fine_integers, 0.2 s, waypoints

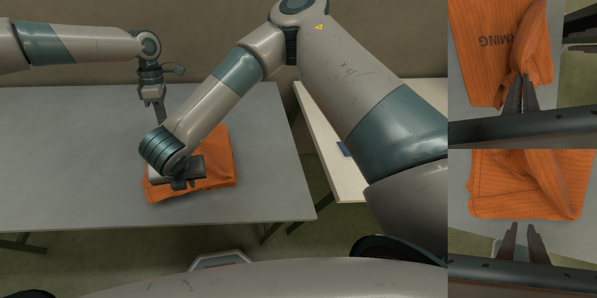R 386 67 941, 20 0 -98, 2 -100 1, 22. L 563 125 983, -34 0 -94, -94 -2 34, 5. Base. Head -8 55. Camera 128 -9 1482, 56 -8 -82, -14 -99 0
38612,6727,94082,31222,372,3112,2166,56299,12503,98321,20592,-20083,-3613,457,0,0,0,-1386,9616

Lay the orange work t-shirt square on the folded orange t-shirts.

39255,10970,92589,31229,370,3319,1766,56310,12491,98316,20578,-20076,-3631,321,2,16,-1,-1322,9613
